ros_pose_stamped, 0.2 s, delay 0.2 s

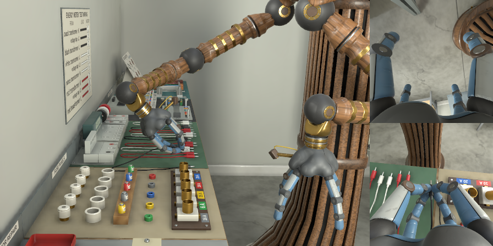R 519 157 79, -68 -8 -73, 43 76 -48, 9, tips 0 -14 176, 13 1 175, 2 15 176, -15 -2 176. L 158 598 51, 0 0 -100, 45 -89 0, 195, tips 0 110 179, 110 0 179, 0 -110 179, -110 0 179. Base. Camera 550 1700 576, -3 -97 -25, -100 3 3
right_pose: {position: {x: 0.5189, y: 0.1575, z: 0.0792}, orientation: {x: -0.305, y: -0.880, z: 0.159, w: 0.329}}
right_gripper: {position: 0.0092}
right_thumb: {thumb_x: 0.0000, thumb_y: -0.0140, thumb_z: 0.1758}
right_index: {index_x: 0.0126, index_y: 0.0006, index_z: 0.1751}
right_middle: {middle_x: 0.0022, middle_y: 0.0148, middle_z: 0.1756}
right_ring: {ring_x: -0.0152, ring_y: -0.0025, ring_z: 0.1762}
left_pose: {position: {x: 0.1577, y: 0.5980, z: 0.0508}, orientation: {x: 0.973, y: 0.231, z: 0.001, w: 0.002}}
left_gripper: {position: 0.1954}
left_thumb: {thumb_x: 0.0000, thumb_y: 0.1098, thumb_z: 0.1788}
left_index: {index_x: 0.1098, index_y: 0.0000, index_z: 0.1788}
left_middle: {middle_x: 0.0000, middle_y: -0.1098, middle_z: 0.1788}
left_ring: {ring_x: -0.1098, ring_y: 0.0000, ring_z: 0.1788}
base: {forward: 0.0000, left: 0.0000, turn_left: 0.000}

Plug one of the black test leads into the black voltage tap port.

right_pose: {position: {x: 0.5643, y: 0.1625, z: 0.1130}, orientation: {x: -0.324, y: -0.905, z: 0.121, w: 0.248}}
right_gripper: {position: 0.0000}
right_thumb: {thumb_x: 0.0000, thumb_y: -0.0012, thumb_z: 0.1678}
right_index: {index_x: -0.0073, index_y: -0.0014, index_z: 0.1621}
right_middle: {middle_x: -0.0036, middle_y: -0.0062, middle_z: 0.1617}
right_ring: {ring_x: 0.0069, ring_y: 0.0034, ring_z: 0.1612}
left_pose: {position: {x: 0.1578, y: 0.5980, z: 0.0506}, orientation: {x: 0.973, y: 0.231, z: 0.001, w: 0.001}}
